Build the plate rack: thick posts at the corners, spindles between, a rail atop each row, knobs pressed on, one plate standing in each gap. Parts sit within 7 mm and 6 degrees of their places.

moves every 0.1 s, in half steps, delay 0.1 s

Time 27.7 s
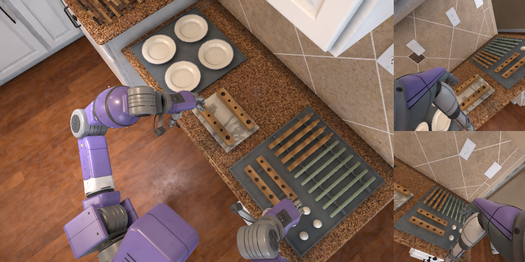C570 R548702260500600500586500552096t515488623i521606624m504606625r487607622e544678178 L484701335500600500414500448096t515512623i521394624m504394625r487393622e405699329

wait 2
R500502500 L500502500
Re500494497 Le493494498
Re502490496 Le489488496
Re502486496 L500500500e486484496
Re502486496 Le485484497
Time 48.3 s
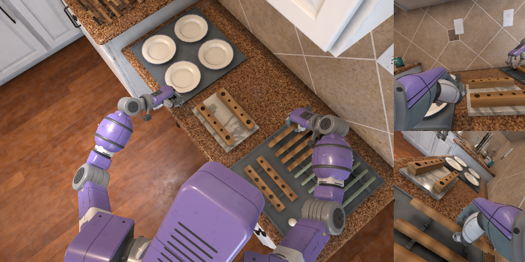C570 R587759347508600503439503579015t515532624i524562626m506562625r490541558e585712259 L473751369557582495447532421000t535434602i521458564m505460564r490462559e402724286

R449444487525494473500r500501498
R448444488526494474500
R448448488524496476500
R449448490526496474500
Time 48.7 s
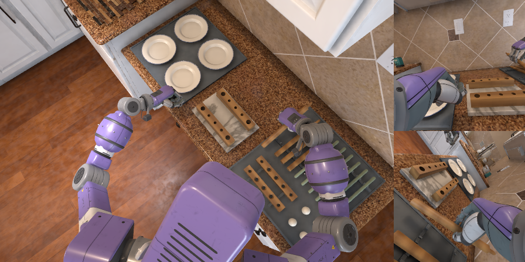C570 R577747345527594522436501577015t515532624i524562626m506562625r490542556e592712247 L473751369557582495447532421000t535434602i521458564m505460564r490462559e402723286

R448448492526496474500
R447458498524496476500
R442466504525494473500
R440478513525494473500
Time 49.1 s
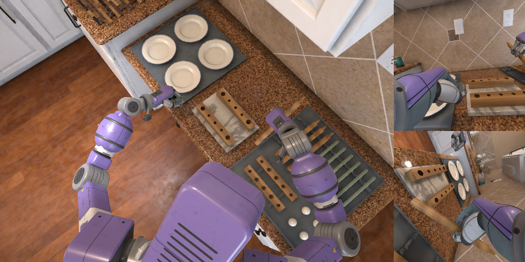C570 R566737345543581539434499575015t515532624i524562626m506562625r490542556e593713244 L473751369557582495447532421000t535434602i521458564m505460564r490462559e402723286

R435484519526496472500
R434492524525496473500
R431494527526496474500
R432494528528496473500
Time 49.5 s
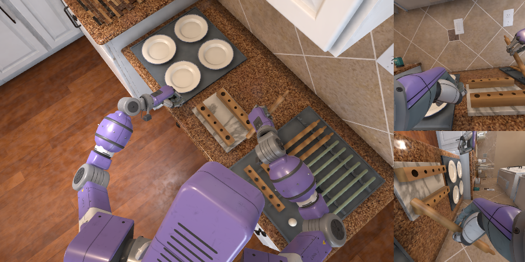C570 R553733350556563554431498573015t515532624i524562626m506562625r490542556e587719248 L473751369557582495447532421000t535434602i521458564m505460564r490462559e402723286

R432494528526496472500
R434496527525496473500
R434496527525496473500
R434496527528496473500
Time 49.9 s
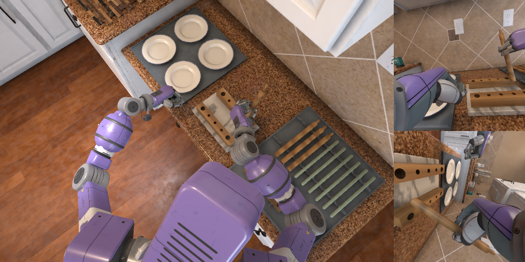C570 R539731356564539566429499571015t515532624i524562626m506562625r490542556e576726255 L473751369557582495447532421000t535434602i521458564m505460564r490462559e402723286

R436494528528496473500e451518525
R436496530525496473500
R441496534522496475500
R448500544519498479500
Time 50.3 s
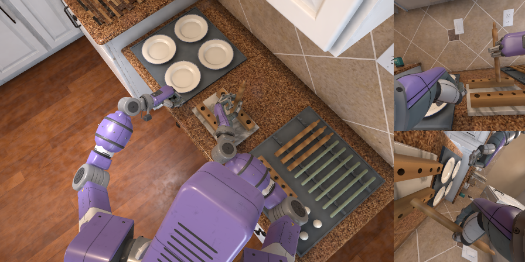C570 R525729363568513572427500568015t515532624i524562626m506562625r490542556e565731260 L473751369557582495447532421000t535434602i521458564m505460564r490462559e402724286

R461502556514500485500
R472506568509500491500
R482506579505502497500
R489508574t500511497m500494498r500501500
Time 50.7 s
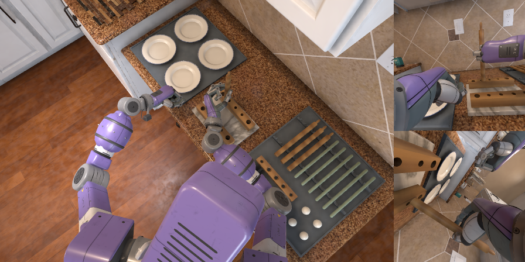C570 R518730376569500573427501569015t515532624i524562626m506562625r490542556e553730267 L473751369557582495448532421000t535434602i521458564m505460564r490462559e402723286

R493506559498502501500
R498504536
R502500516
hold
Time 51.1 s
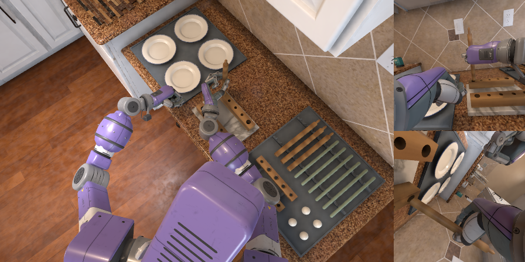C570 R516731386570500572428501570015t515532624i524561626m506562626r490543556e543726274 L473751370557582495447532421000t535434602i521458564m505460564r490462559e402723286

hold
hold
R500504500503500500500
R498506501
R497506500503500500500
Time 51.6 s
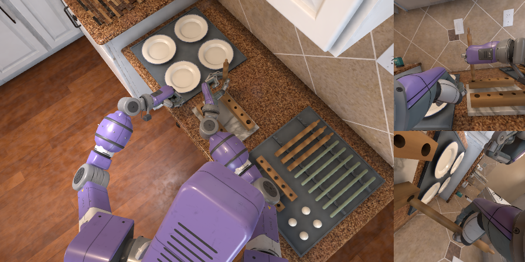C570 R516731387570499572428500570015t515532624i524561626m506562626r490543556e543726274 L473751369557582495448532421000t535434602i521458564m505460564r490462559e402723286

R497506500
R500512500
R500516500
R500514500
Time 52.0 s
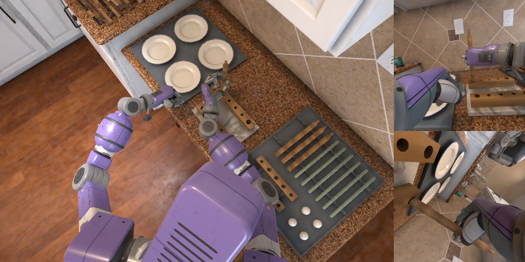C570 R516733387570499572428499570015t515532624i524561626m506562626r490543556e542726274 L473751369557582495448532421000t535434602i521458564m505460564r490462559e402723286

R500512500
hold
hold
Rt505511497
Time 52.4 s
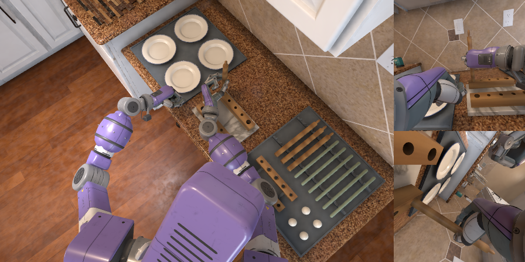C570 R516734387570498572428498570015t513532624i524561626m506562626r490543556e541726274 L473751369557582495448532421000t535434602i521458564m505460564r490462559e402723286

hold
Rt504508498i499495498m500496498
R500504500t501503499i500498499m500499499
R500500500t499500500i500501500m500501500
Rt499499500i500502500m500502500
Rt500499500i500502500m500502500
Rt500498500i500503500m500503500
R499500498t500495500i500506500m500505500r500499501 L500498500
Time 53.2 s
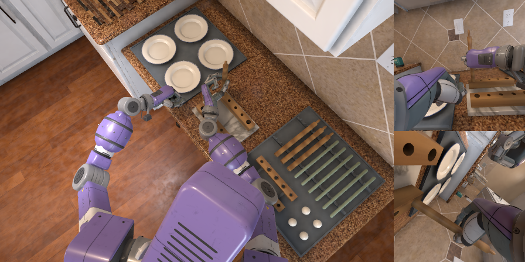C570 R516734387570499572428499570019t512530624i524563625m506564625r490543556e541727274 L473751369557582495448532421000t535434602i521458564m505460564r490462559e402724286

R491498487t501496500i500505500r500499505e508502497 L501486502501500502500
R484496470t502497500i500503500r500497506 L500472503503498505500
R495498445500498500500t502499500r500498507 L500456503503494508500
R515504424497496502500t502500500r500499505 L498444504501492509500
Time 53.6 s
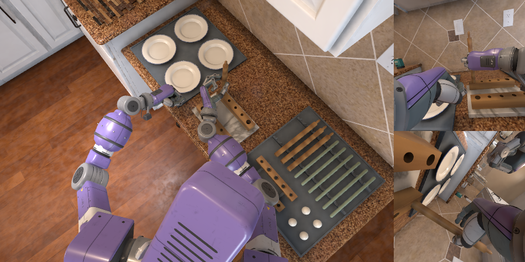C570 R514733384569499572428499569028t513525624i524569625m506568625r490541560e543727273 L473748370556583497447532421000t535434602i521458564m505460564r490462559e401722287

R538508415493498505500 L500436503502494510500
R552508422489500508500t501501500i500499500m500499500r500500502e577516446 L498436504502494510500
R562508439483500514500e577502456 L498438504501492512500
R569506452478502521500e570492463 L499438506501492512500
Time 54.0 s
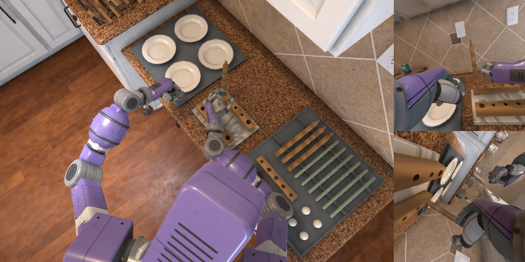C570 R520735367568505573427500568028t515525624i524568625m506568625r490540565e557733262 L472735371550587501449530419000t535434602i521458564m505460564r490462559e398716289

R573504461474506526500e564486470 L499436506502492510500
R575502467472506530500 L499436506502492510500
R574504470472506530500 L505442504502494510500
R574504470472506527500 L515446507502494510500
